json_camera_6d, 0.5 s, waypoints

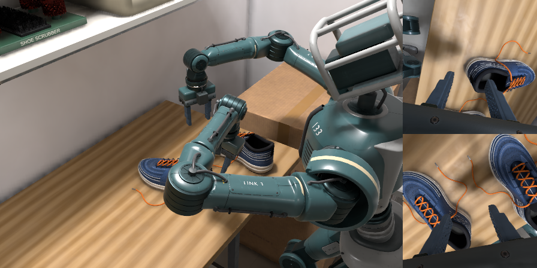R -10 -52 1304, 3 81 58, 88 -30 37, 60. L 39 87 1125, -18 73 66, -84 -47 28, 50. Base. Camera 919, -3 -82 -57
{"right": {"position": [-0.010, -0.052, 1.304], "rotation": [-0.472, -0.499, 0.727, 0.881, -0.299, 0.367], "gripper": 0.060}, "left": {"position": [0.039, 0.087, 1.125], "rotation": [-0.517, 0.501, -0.694, -0.836, -0.470, 0.283], "gripper": 0.050}, "base": [0.000, 0.000, 0.000]}

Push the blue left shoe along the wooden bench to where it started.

{"right": {"position": [-0.010, -0.052, 1.304], "rotation": [-0.474, -0.500, 0.725, 0.880, -0.299, 0.369], "gripper": 0.060}, "left": {"position": [0.036, 0.077, 1.110], "rotation": [-0.519, 0.498, -0.695, -0.835, -0.470, 0.286], "gripper": 0.060}, "base": [0.000, 0.000, 0.000]}
